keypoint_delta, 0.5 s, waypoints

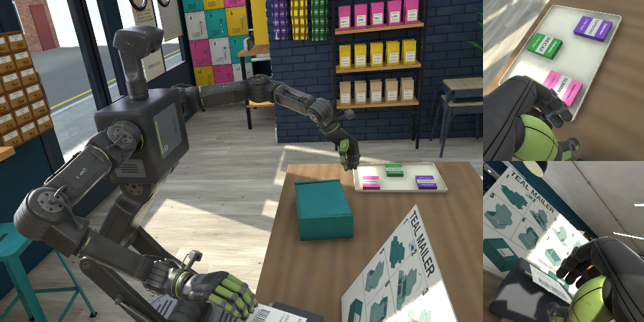R -65 617 631, 71 58 -40, 51 -81 -28, 33, tips 15 24 124, 21 71 125, 4 71 125, -13 72 122, -28 74 110. L 302 587 1205, 0 93 -37, -77 -24 -59, 21, tips 15 -28 125, 21 -65 125, 4 -65 125, -13 -66 122, -28 -68 110. Base. Camera 1523, -5 40 92, 99 12 0

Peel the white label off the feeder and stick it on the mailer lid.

R519506491502497498497504500t500500500i500498500m500499500r500499500l500499500 L500500500504501502497499497t500500500i500500500m500500499r500500500l500500500 B500500500
